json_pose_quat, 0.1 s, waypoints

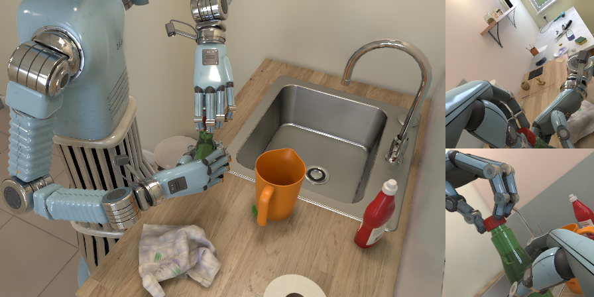R 348 -148 1065, -10 96 -25, 97 15 17, 40, tips 17 63 128, 24 119 128, 6 120 127, -11 120 122, -28 118 106. L 361 -159 1172, 0 1 -100, -19 98 1, 22, tips 16 -72 128, 25 -110 127, 6 -112 127, -11 -106 123, -28 -108 106. Camera 489 -832 1730, -9 72 -69, 99 14 1
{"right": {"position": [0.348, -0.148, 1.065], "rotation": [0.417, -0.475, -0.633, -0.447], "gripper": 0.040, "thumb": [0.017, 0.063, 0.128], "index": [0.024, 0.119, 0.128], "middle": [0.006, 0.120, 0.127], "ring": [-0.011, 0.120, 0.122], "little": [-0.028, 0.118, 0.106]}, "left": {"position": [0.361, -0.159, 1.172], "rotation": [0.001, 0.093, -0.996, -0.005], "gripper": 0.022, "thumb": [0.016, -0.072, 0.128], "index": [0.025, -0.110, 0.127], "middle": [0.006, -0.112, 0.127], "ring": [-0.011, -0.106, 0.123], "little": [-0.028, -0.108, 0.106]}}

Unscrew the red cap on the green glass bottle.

{"right": {"position": [0.348, -0.148, 1.066], "rotation": [0.417, -0.474, -0.632, -0.450], "gripper": 0.024, "thumb": [0.017, 0.072, 0.127], "index": [0.023, 0.110, 0.127], "middle": [0.006, 0.114, 0.126], "ring": [-0.011, 0.117, 0.122], "little": [-0.028, 0.119, 0.106]}, "left": {"position": [0.359, -0.158, 1.172], "rotation": [0.002, 0.252, -0.968, -0.005], "gripper": 0.008, "thumb": [0.018, -0.085, 0.124], "index": [0.024, -0.100, 0.125], "middle": [0.006, -0.106, 0.126]}}
